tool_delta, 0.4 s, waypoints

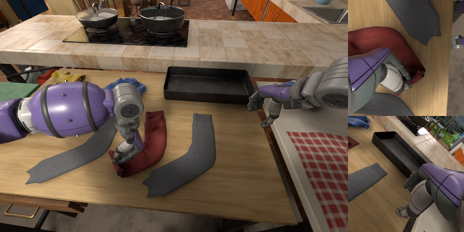R 260 353 312, 0 100 0, -19 0 98, 50, tips 15 15 124, 21 79 125, 4 80 125, -13 80 122. L -177 458 217, -67 64 -36, -56 -76 -31, 1, tips 15 -37 124, 21 -54 125, 4 -54 125, -12 -48 121. Base. Head 0 49. Camera 1305, 0 75 66, 100 0 0

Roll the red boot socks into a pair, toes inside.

R500500500500500500499t500500500i500500500m500500500r500500500 L503510512502504498499t500498499i499502500m500500500r500500500 B500500500
